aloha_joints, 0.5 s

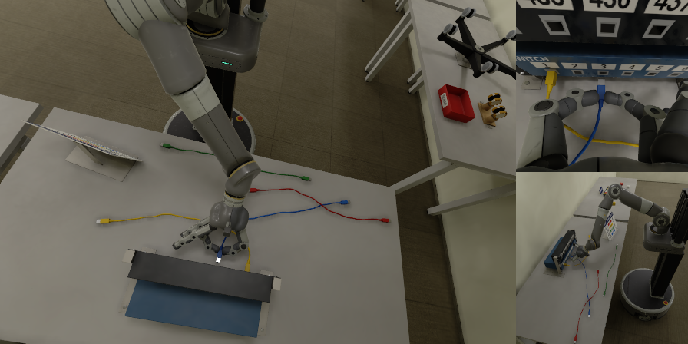R joints 6 61 34 105 61 -54 56, 735 174 59, 72 -7 -69, -9 -100 0, 6, tips 0 -17 158, 30 126 156, 0 13 160, -30 122 160. Torso joints 767. Base. Camera 801 163 820, -42 12 -90, -11 98 18
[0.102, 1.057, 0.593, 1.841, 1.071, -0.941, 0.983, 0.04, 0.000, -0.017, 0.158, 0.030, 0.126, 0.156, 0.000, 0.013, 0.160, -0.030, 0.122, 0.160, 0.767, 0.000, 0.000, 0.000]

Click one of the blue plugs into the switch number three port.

[0.106, 1.050, 0.590, 1.823, 1.101, -0.896, 0.930, 0.00, 0.000, -0.001, 0.147, 0.030, 0.126, 0.155, 0.000, -0.012, 0.142, -0.030, 0.121, 0.160, 0.767, 0.000, 0.000, 0.000]
